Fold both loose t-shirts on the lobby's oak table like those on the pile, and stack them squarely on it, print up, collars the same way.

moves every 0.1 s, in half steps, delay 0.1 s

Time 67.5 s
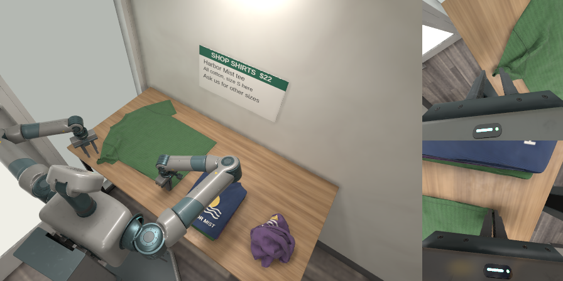C551 R450824418500600500443500418005e527731393 L331810466500600500580500560040e256734428

L494496496500470500500
L494496496500476500495
L497496497500482500500
L499498496500488500500
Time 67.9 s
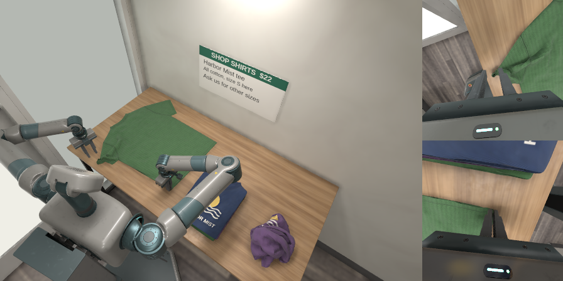C551 R450824418500600500443500418005e527731393 L330810466500600500568500573035e255734427

hold
hold
hold
hold
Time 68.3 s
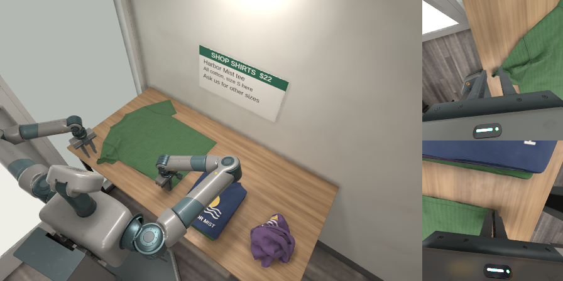C551 R450824418500600500443500418005e527731393 L330810466500600500564500577035e255734426

L502500495500498500497
L505506492500496500496
L511514485500494500500
L516520479500492500500
L517526477500490500500
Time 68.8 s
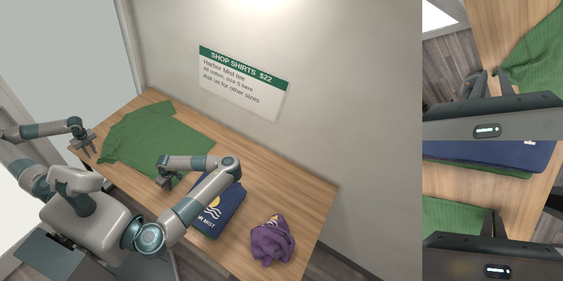C551 R450824418500600500443500418005e527731393 L330811465500600499563500578031e255734427

L519528476502490499495
L515530477502490499500
L512530481
L510530486500496500500
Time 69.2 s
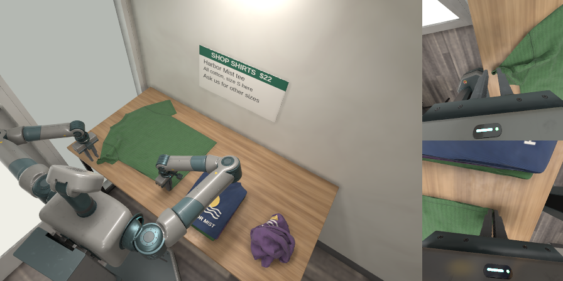C551 R450824418500600500443500418005e527731393 L333816462500600500559500581026e256735428

L505530492
L503532492
L502532495e507502512
L502532495e509500512
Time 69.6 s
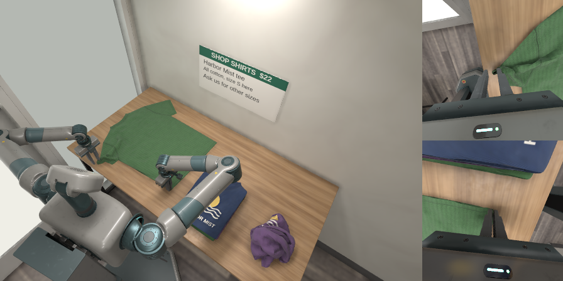C551 R450824418500600500443500418005e527731393 L334821460500600500557500582026e257736429

L503528497
L501522497
L501514497
L501508497
